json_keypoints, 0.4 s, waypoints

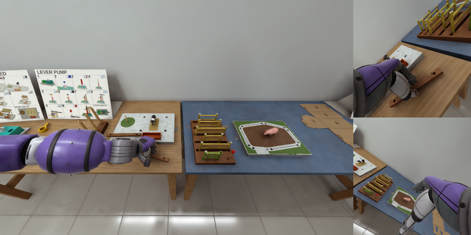R 274 -400 471, 0 0 -100, 100 0 0, 96, tips 15 -12 123, 21 106 124, 4 106 125, -13 107 122. L 436 125 24, -1 1 -100, -95 31 1, 11, tips 15 -31 125, 24 -56 126, 6 -56 125, -10 -43 56. Base. Head 0 45. Camera 155 0 549, 71 0 -70, 0 -100 0
{"right": {"points": [273.5, -400.5, 591.2, 215.7, -400.2, 471.1, 331.7, -400.2, 471.3], "thumb": [14.9, -12.0, 123.1], "index": [21.1, 105.7, 124.2], "middle": [3.9, 106.3, 125.3], "ring": [-12.6, 106.7, 121.6]}, "left": {"points": [436.8, 123.6, 143.7, 421.5, 129.3, 23.8, 450.7, 119.8, 23.6], "thumb": [15.3, -30.6, 124.6], "index": [24.5, -56.3, 125.5], "middle": [5.8, -56.3, 125.2], "ring": [-9.9, -42.8, 56.1]}, "base": [0.0, 0.0, 0.000], "head": [0.001, 0.780]}

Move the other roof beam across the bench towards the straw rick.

{"right": {"points": [273.5, -400.6, 591.1, 215.7, -400.3, 471.0, 331.7, -400.2, 471.2]}, "left": {"points": [437.0, 120.8, 134.5, 426.7, 127.0, 14.7, 445.7, 120.8, 14.4], "thumb": [18.1, -48.0, 119.5], "index": [22.2, -47.3, 122.1], "middle": [5.6, -48.9, 122.2]}, "base": [0.1, 0.0, 0.000]}
